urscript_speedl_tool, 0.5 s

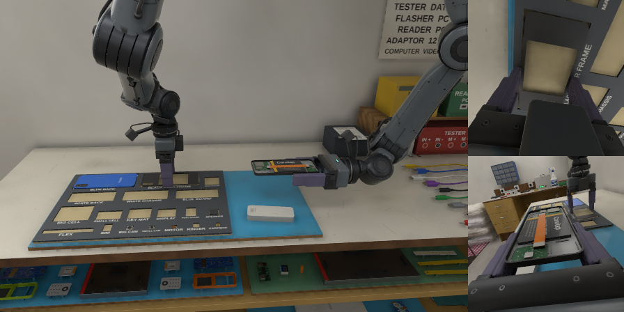R 152 400 813, -100 0 -10, -10 0 100, 77. L -175 469 918, 1 100 1, 10 0 -100, 73. Base. Camera 499, 1 40 91, 100 -1 0

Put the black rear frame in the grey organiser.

speedl(in_tool([0.000, 0.000, 0.000, 0.00, 0.00, 0.00]), a=5) # right
rq_move(84) # right
speedl(in_tool([-0.001, -0.001, 0.003, 0.00, 0.01, 0.00]), a=5) # left
rq_move(16) # left
set_base([0.000, 0.000, 0.000])
